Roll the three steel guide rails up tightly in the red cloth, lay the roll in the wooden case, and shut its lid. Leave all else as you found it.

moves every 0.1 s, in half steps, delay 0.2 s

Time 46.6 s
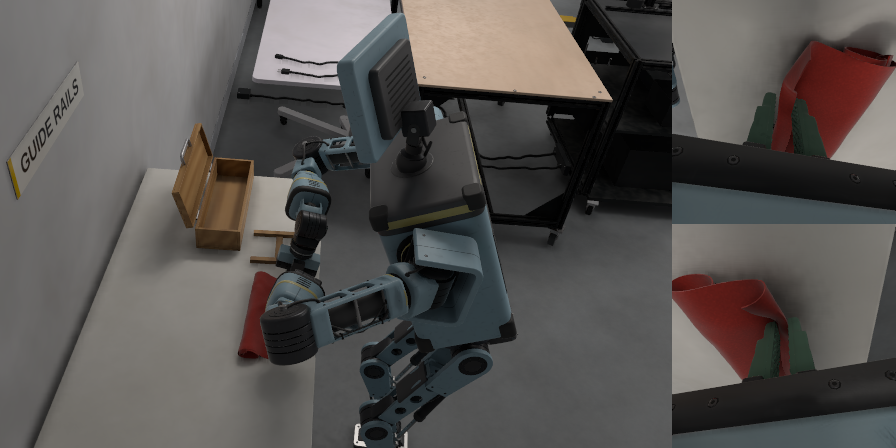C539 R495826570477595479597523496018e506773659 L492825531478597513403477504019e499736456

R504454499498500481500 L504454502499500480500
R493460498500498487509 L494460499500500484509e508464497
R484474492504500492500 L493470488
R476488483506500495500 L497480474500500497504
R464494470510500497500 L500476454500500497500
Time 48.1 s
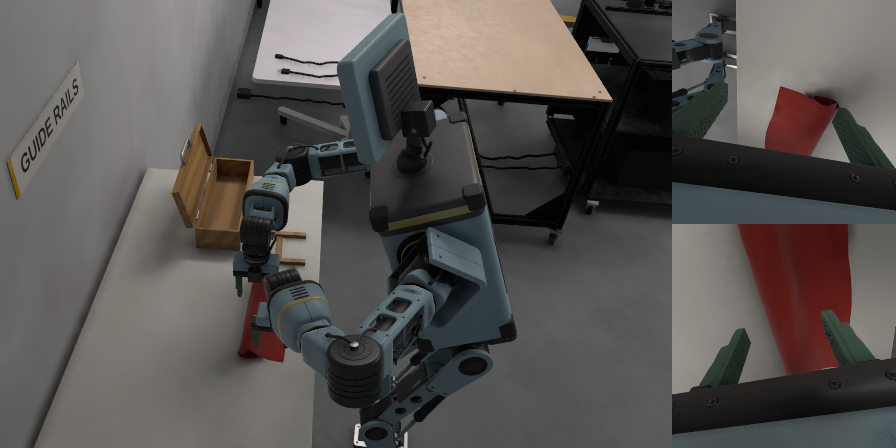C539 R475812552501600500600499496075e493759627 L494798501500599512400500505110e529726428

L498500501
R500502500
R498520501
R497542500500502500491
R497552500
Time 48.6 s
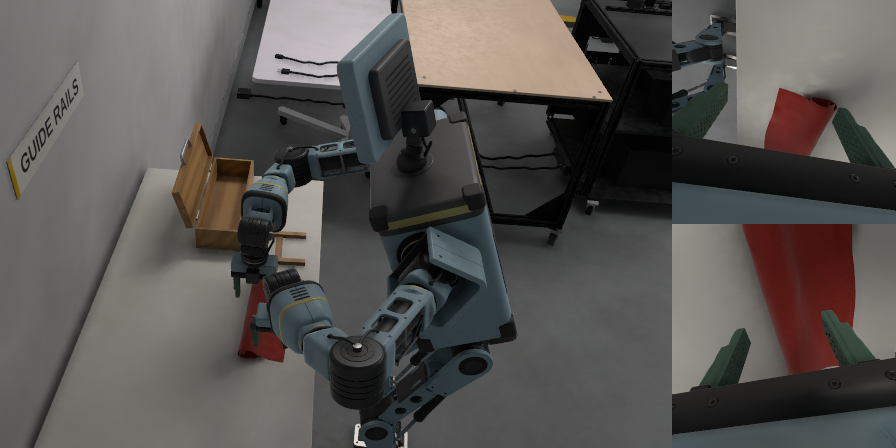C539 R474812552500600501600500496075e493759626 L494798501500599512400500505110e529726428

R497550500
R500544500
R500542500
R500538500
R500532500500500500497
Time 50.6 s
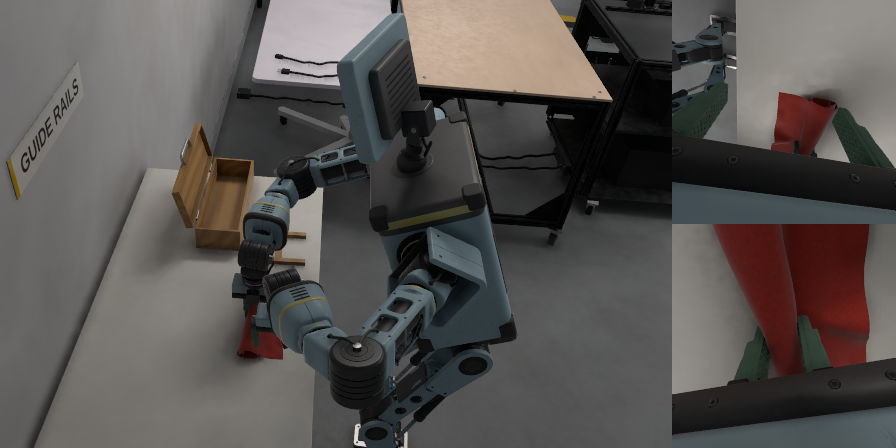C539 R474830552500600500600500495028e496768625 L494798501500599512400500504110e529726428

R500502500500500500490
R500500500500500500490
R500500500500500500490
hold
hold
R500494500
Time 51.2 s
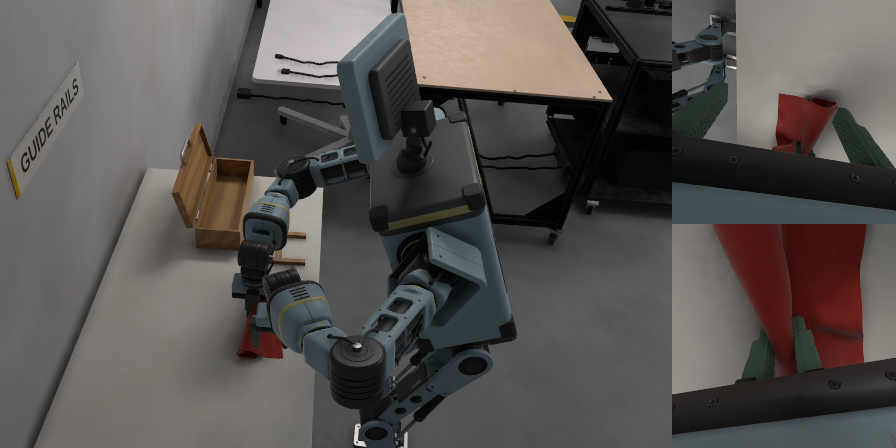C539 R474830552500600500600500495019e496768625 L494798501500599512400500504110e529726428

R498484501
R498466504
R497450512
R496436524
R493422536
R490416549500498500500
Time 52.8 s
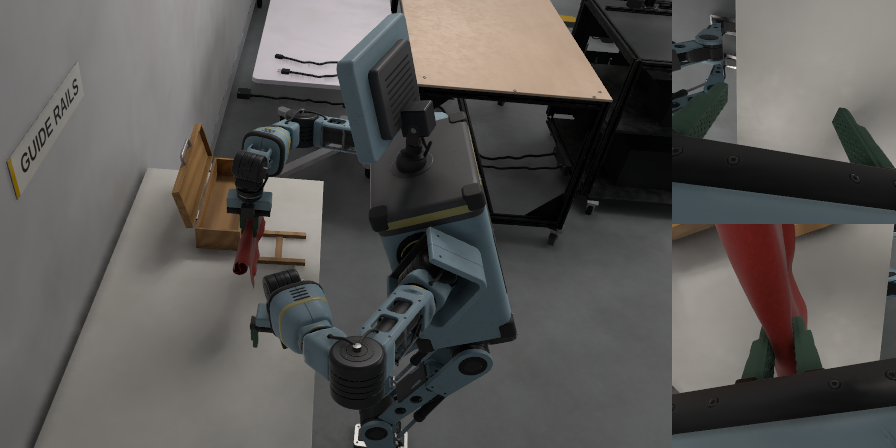C539 R466788588499600500600501497019e497747656 L493798501500599512400500504110e529726428

R466492601499500506500
R464492600499498506500
R463490601501498504500
R464490603501500504500
R466490601501500507500
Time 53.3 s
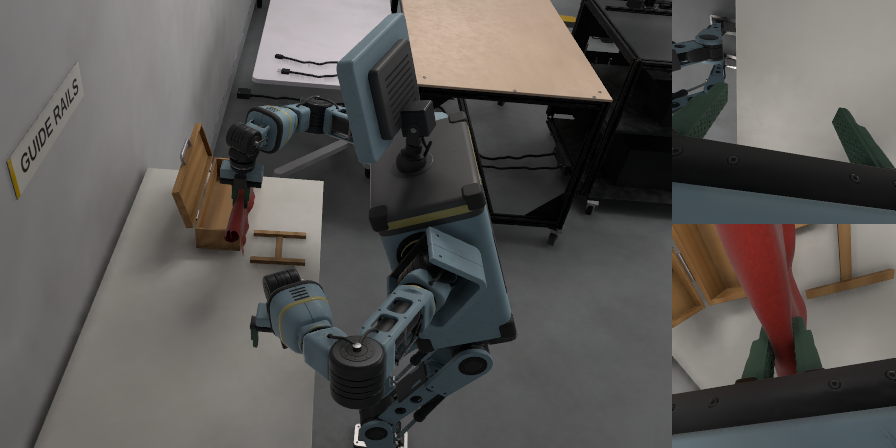C539 R457786615495600500600505499019e506745674 L494798501500599512400500504110e529726428

R466490601501498507500e534488539
R464490600501498504500e531488532
R464490600501500504500e527490527
R466492599499500506500e524494524
R470490590499498506500e521494519
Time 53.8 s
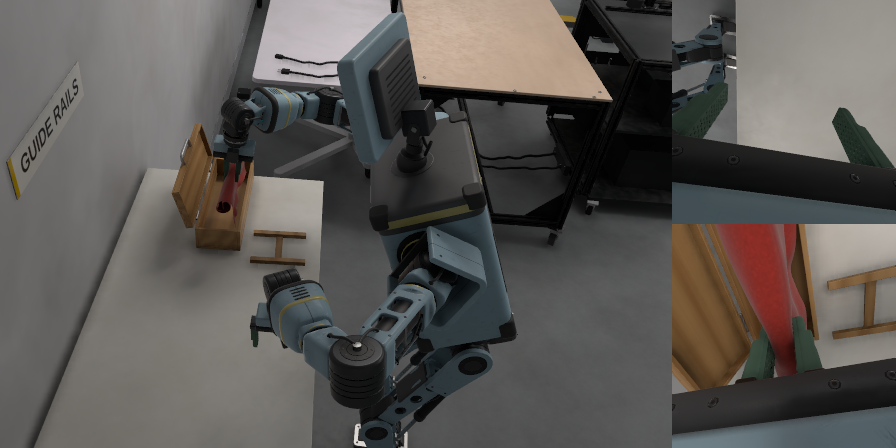C539 R448784643490600500600510500019e515743685 L493798501500599512400500505110e529726428

R474488574501498504500
R483492552502500503500 L502500499
R488494533
R494494515
R498494504
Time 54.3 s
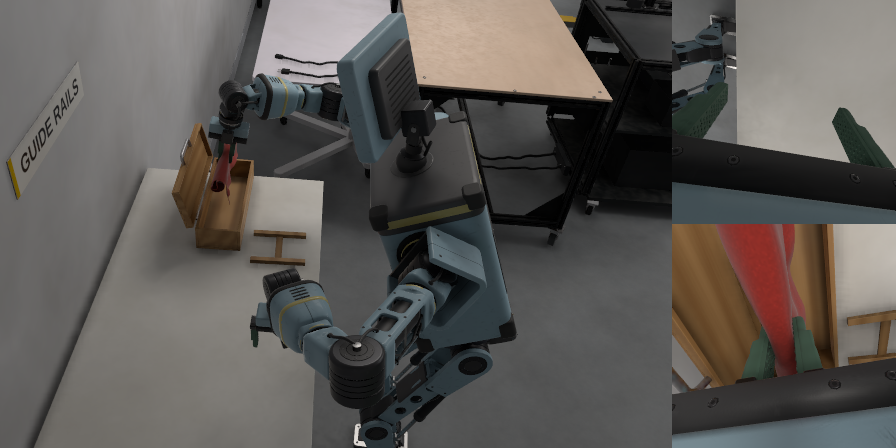C539 R441783663487599500599513500019e520742689 L494798501500599512400500504110e529726428

hold
R502496499
hold
hold
hold
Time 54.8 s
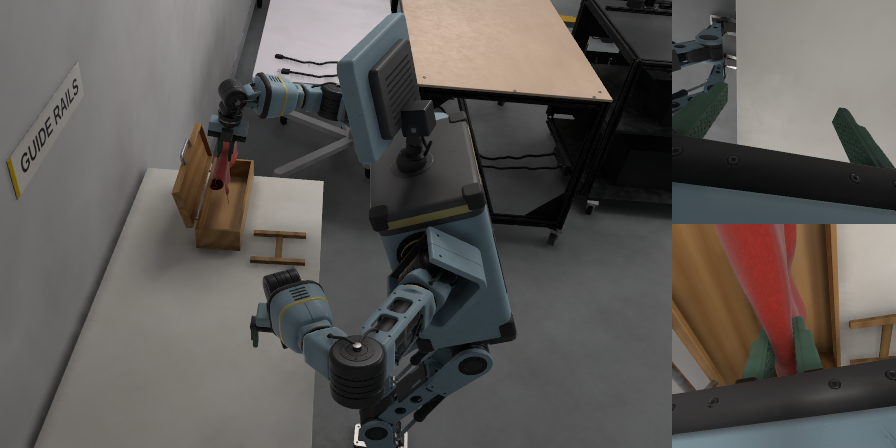C539 R440783664487599500599513500019e519742689 L494798501500599512400500504110e529726428

hold
hold
hold
hold
hold
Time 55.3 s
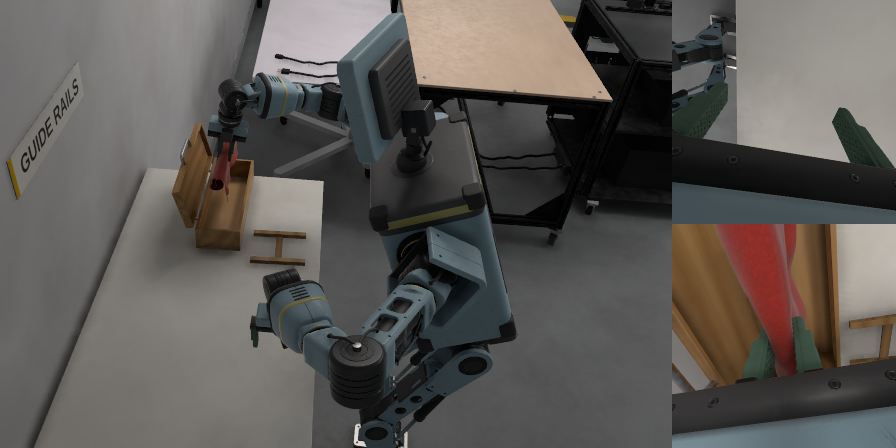C539 R440783664487599500599513500019e520742689 L494798501500599512400500504110e529726428

hold
hold
hold
hold
R496512495500500503500
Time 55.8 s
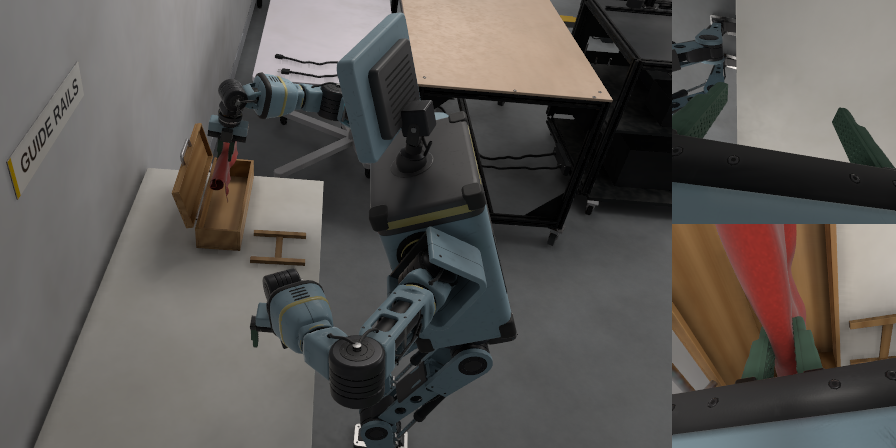C539 R440783664487599500599513500019e520742689 L494798501500599512400500505110e529726428

R489532493
R481556489500500503500
R476570486499500506500
R480576488
R488572492500500503500
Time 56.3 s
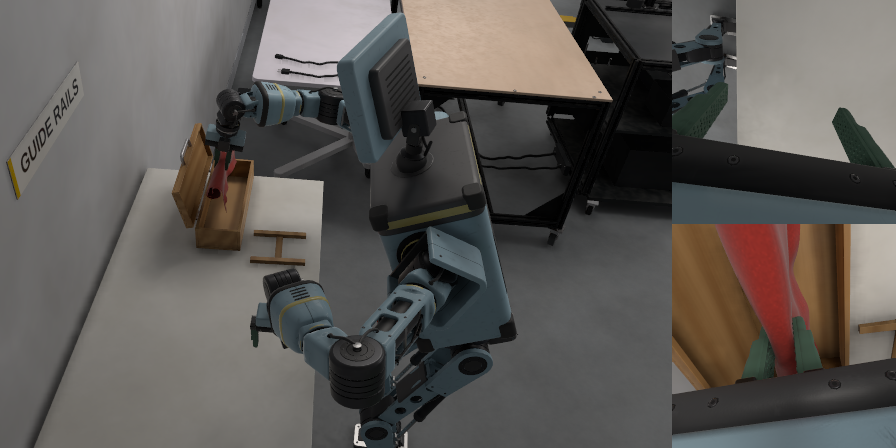C539 R437793663485599500599515500019e519745688 L494798501500599512400500504110e529726428

R500564497
R512560498
R523554500500500497500
R531548501500500490500
R534540501499500483500
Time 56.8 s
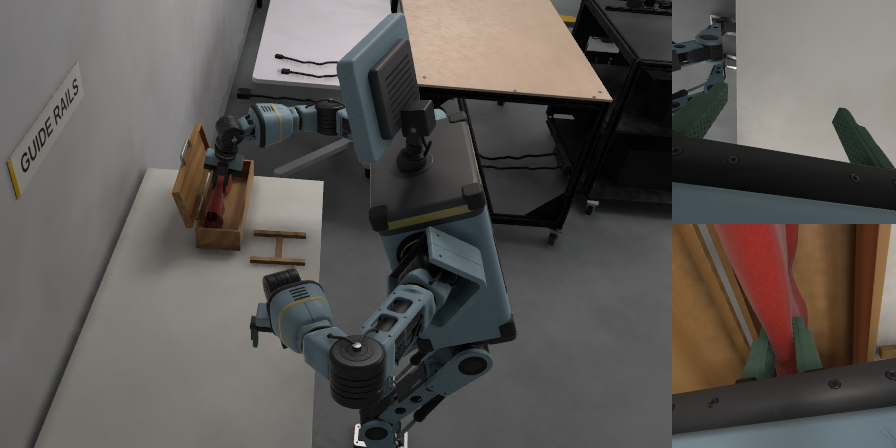C539 R436813661484599500599516501019e518753686 L494798501500599512400500505110e529726428

R534538501500500477500
R530534499500500474500
R524530499500500474500
R513520500502500480500
R506512498500500487500
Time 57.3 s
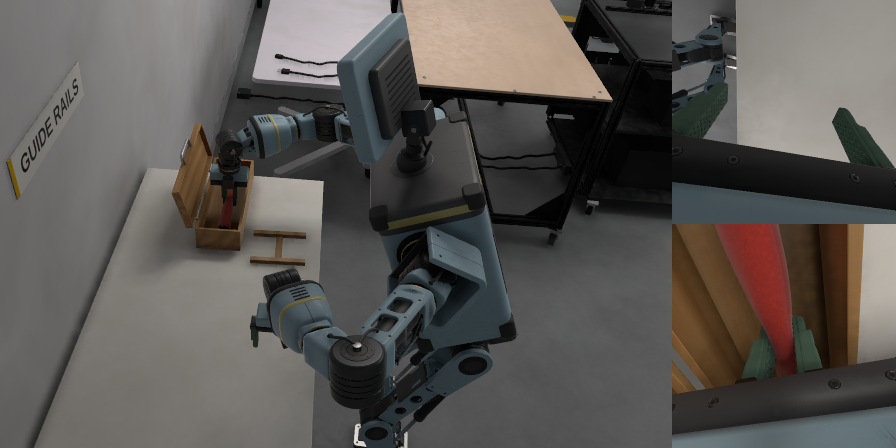C539 R445824661502600500600498500019e517757684 L494798501500599512400500504110e529726428

R502502499501500494500
R501504502500500497513
hold
hold
hold
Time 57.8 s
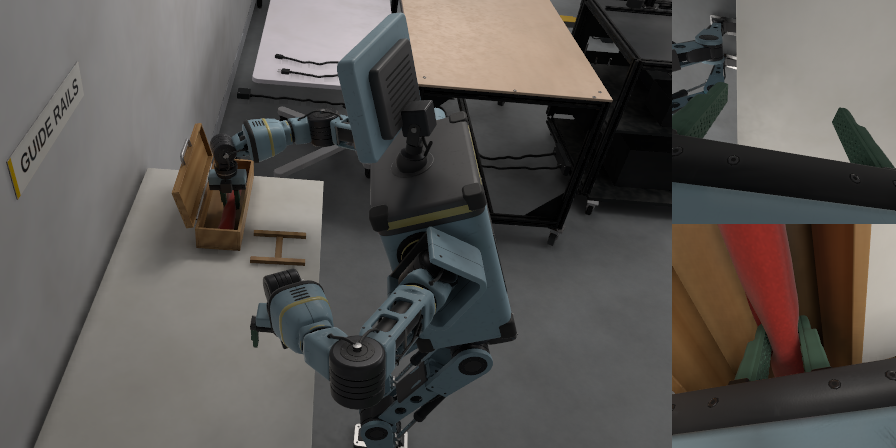C539 R446827661511599500599489500032e514759679 L494798501500599512400500504110e529726428

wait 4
R498500501
hold
hold
R500500500
hold
hold
R500492500
R498482501
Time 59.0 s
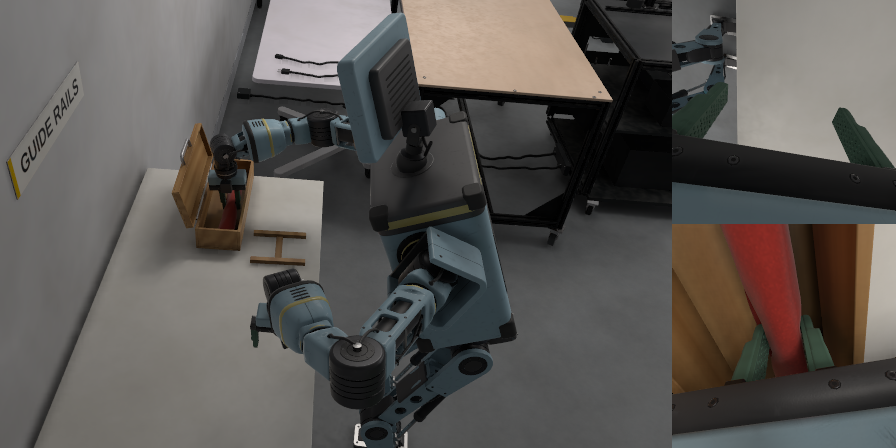C539 R446827661511599500599489500032e514759679 L494798501500599512400500505110e529726428

R496466501
R494454499
R494436499
R494422499501500502500
R492412499501500504500
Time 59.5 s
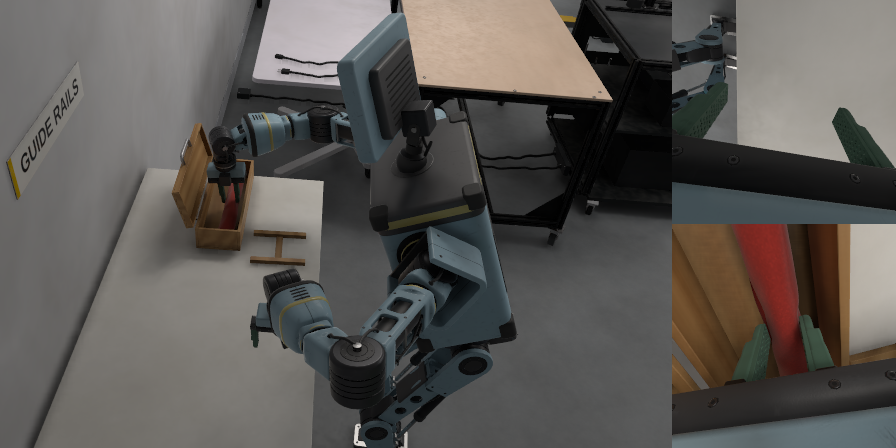C539 R445819661511599500599489500032e513756680 L494798501500599512400500504110e529726428

R490408500499500508500
R484404500500500516500
R482402499501500520505e512456518
R477402500500500526500
R472406500500500528508
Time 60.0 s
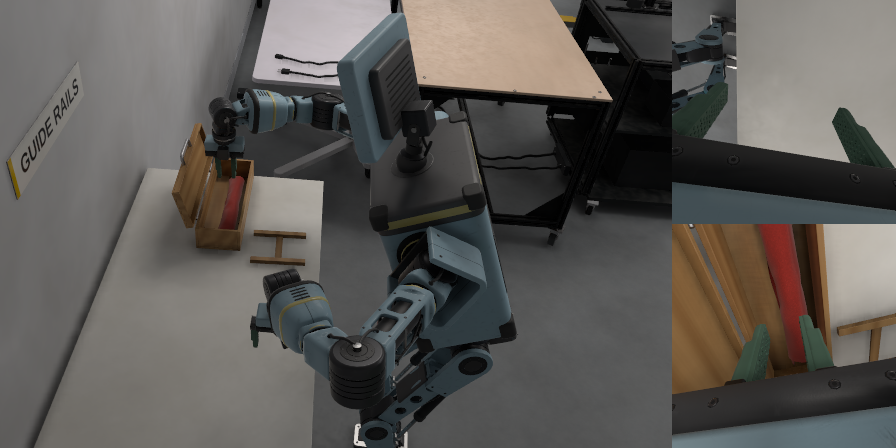C539 R442794661502600500600498500032e514747683 L494798501500599512400500504110e529726428

R462418500500500528500
R450432499499500531504
R439450500499500534500
R432464501499500534500
R433476500499500531500
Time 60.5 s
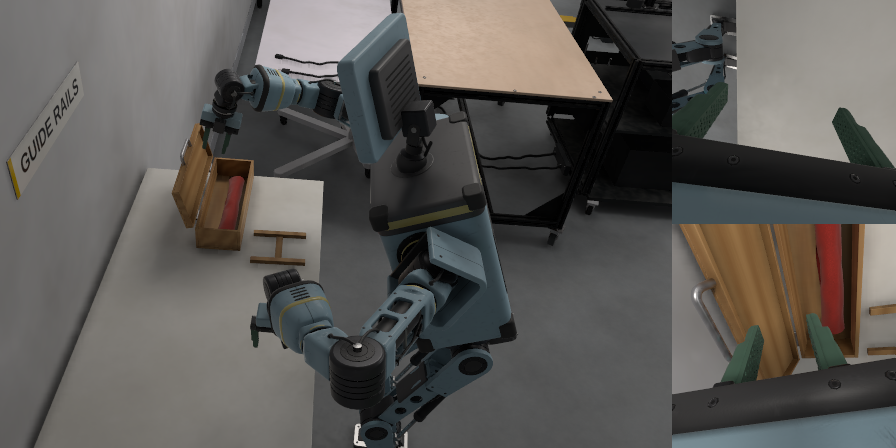C539 R432772661474597500597526500046e516738686 L494798501500599512400500504110e529726428

R440484499501500527504
R456492499501500520500
R472494500500500513500
R487498500501500507500
hold
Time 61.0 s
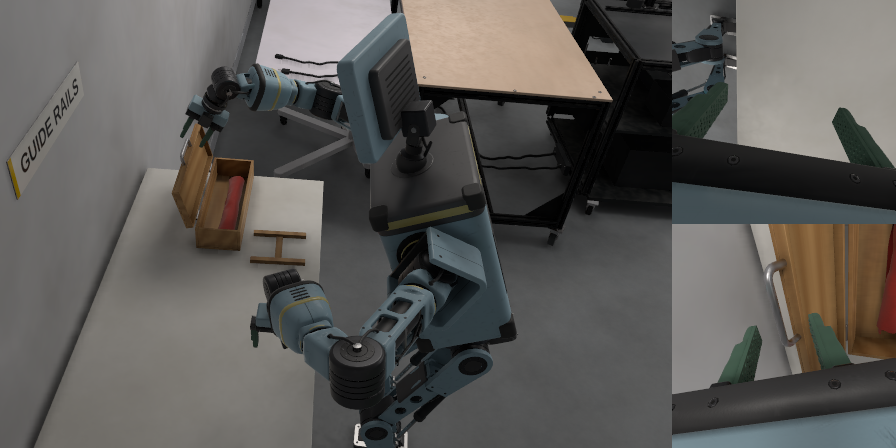C539 R417767661452588500588548501050e514738684 L494798501500599512400500505110e529726428

R500500500
hold
R497502500
R494512499500502500500
R488524502500502500495
R483534501500502500500
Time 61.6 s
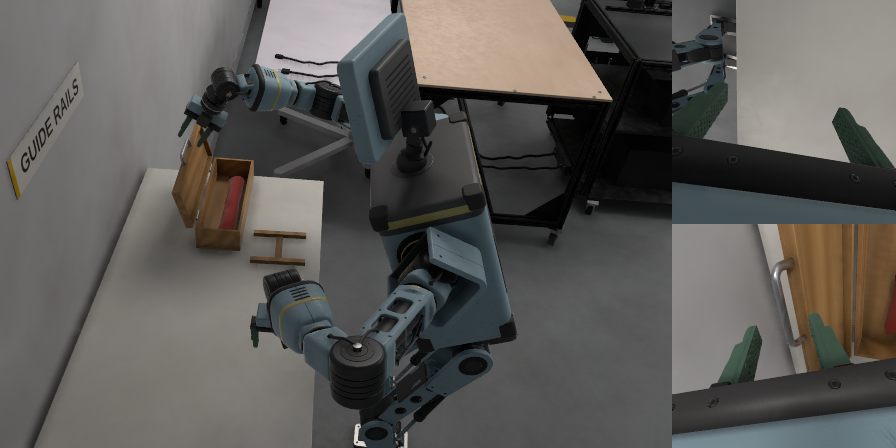C539 R415767661450587500587550501050e514739684 L494798501500599512400500505110e529726428

R480536501500502500495
R480534501
R483528501
R490518500
R497506500
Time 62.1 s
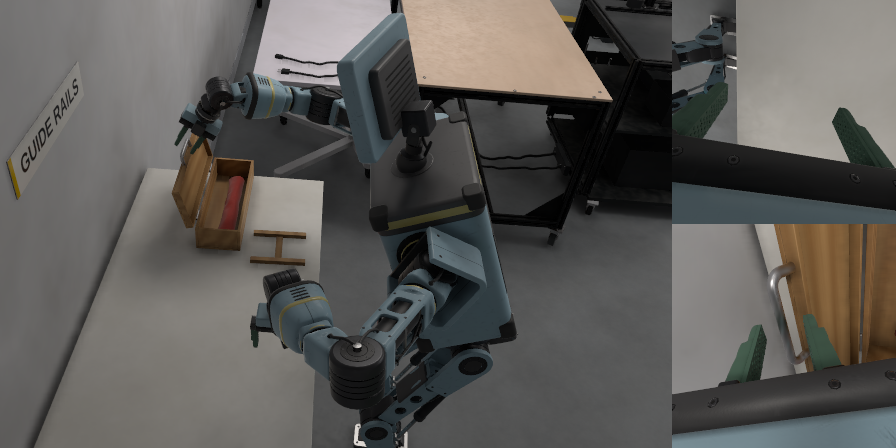C539 R411774661451587501587550499040e511742681 L494798501500599512400500504110e529726428

hold
R497506500500500500495
hold
R497502500498500501495
hold
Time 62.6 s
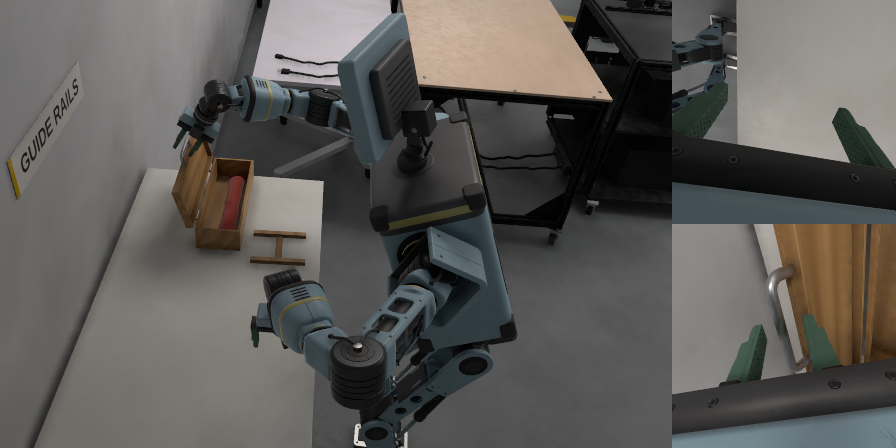C539 R410777662451587501587549499034e511742680 L494798501500599512400500505110e529726428

R497500500501500502495
hold
R497500500498498501495
hold
R498500501500500500495
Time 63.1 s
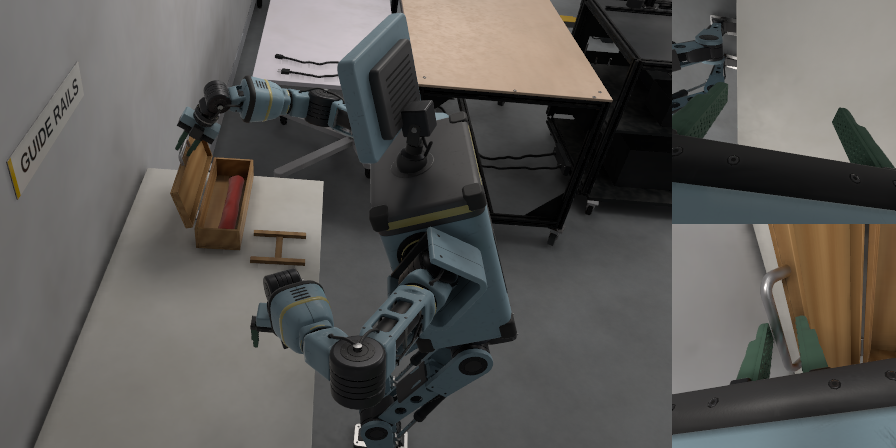C539 R410777662451587501587549499025e511742680 L494798501500599512400500505110e529726428

hold
R502500499500500500495
hold
R500500500500500500497
hold
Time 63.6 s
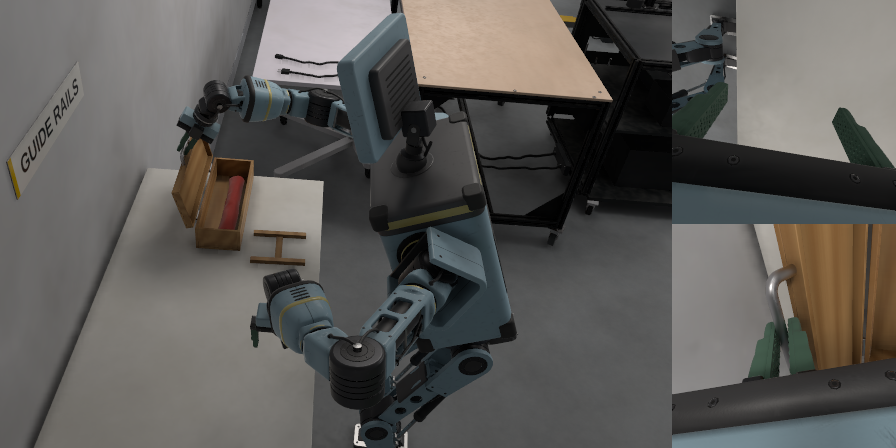C539 R410777661451587501587549499010e511742680 L494798501500599512400500504110e529726428

hold
hold
R513496500500500497500
R530494499501500492500
R551492500500500484500
R568494499501500479500
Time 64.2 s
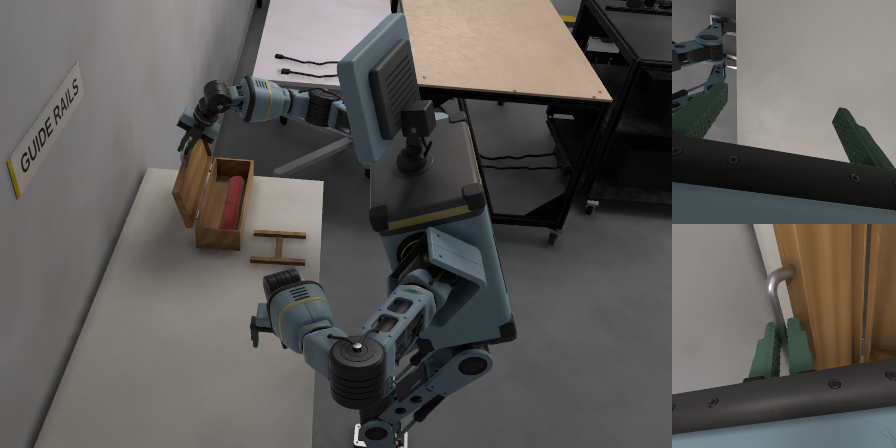C539 R411777661451587500587549499010e511742680 L494798501500599512400500504110e529726428

R578498499500500477500
R578506499499500476500
R578514499500500474500
R577520500500500474500
R574526500499500476500
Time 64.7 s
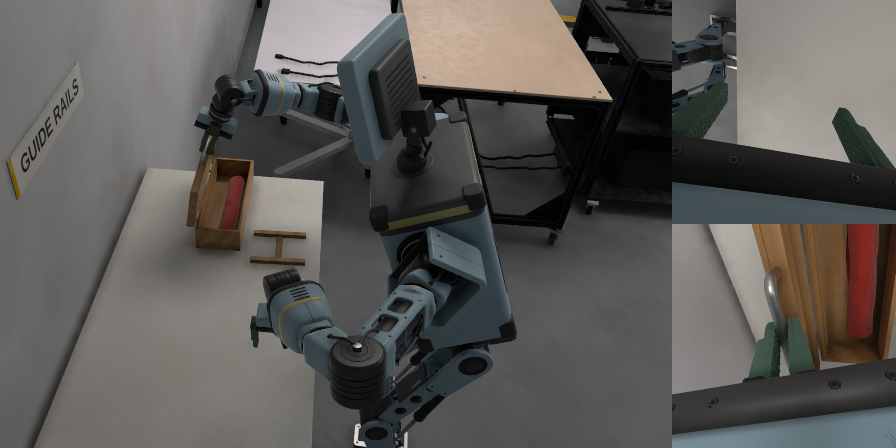C539 R428776661467594501594533499010e517741687 L494798501500599512400500505110e529726428

R571534500499500476500e522502518
R567542500499502476500
R561546500499502476500
R557554501499502480500
R551558500499502486500
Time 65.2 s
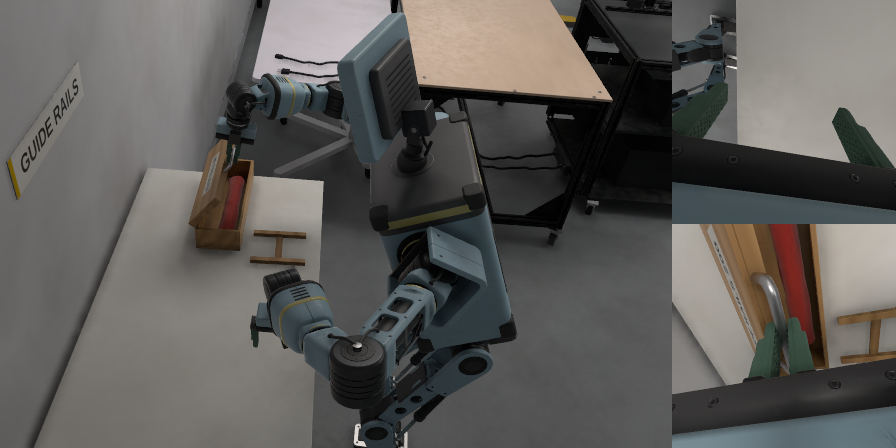C539 R448784661489599501599511500010e524742692 L494798501500599512400500504110e529726428

R544564501
R536566500
R526560500
R518550501
R511540501
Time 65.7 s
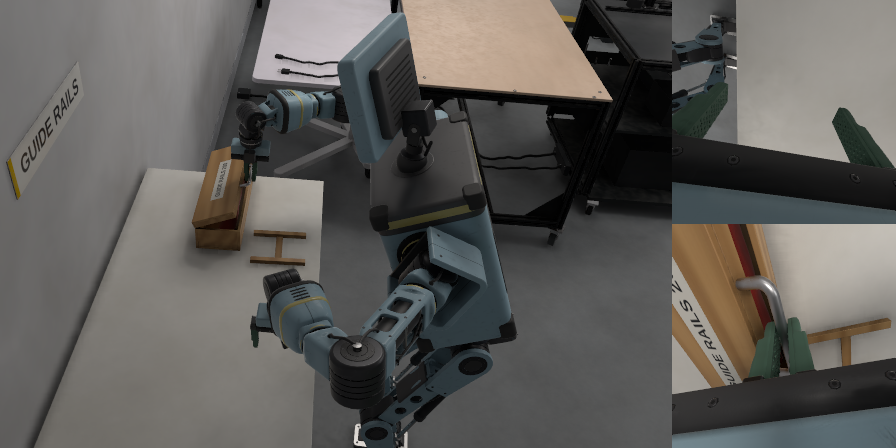C539 R461800661500600500600500500010e530747696 L494798501500599512400500505110e529726428

R508534501500502497500
R506528501
R503528500
R503522500
R501514502
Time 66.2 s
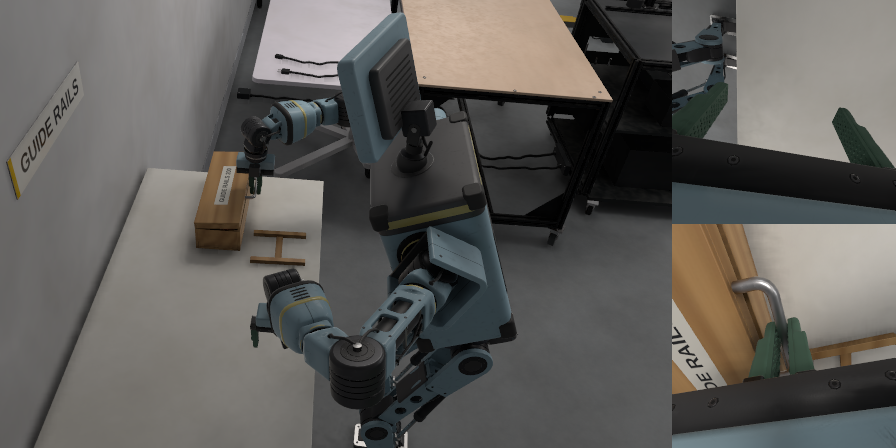C539 R464811661500600500600500500010e532751697 L494798501500599512400500504110e529726428

R501508502
hold
hold
R500504500500502500495
R500500500500502500513
hold
